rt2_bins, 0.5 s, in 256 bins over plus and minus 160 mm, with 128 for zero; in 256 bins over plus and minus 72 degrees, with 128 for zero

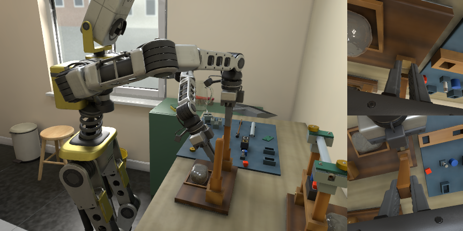R 531 -82 215, 2 0 -100, 22 97 1, 18. L 491 -72 60, 55 -13 -83, 23 97 0, 13. Base. Camera 432 -915 532, -11 93 -34, 99 12 2

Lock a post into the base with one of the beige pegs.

0 128 128 139 128 128 128 255 120 130 129 128 127 128 190 128 128 128
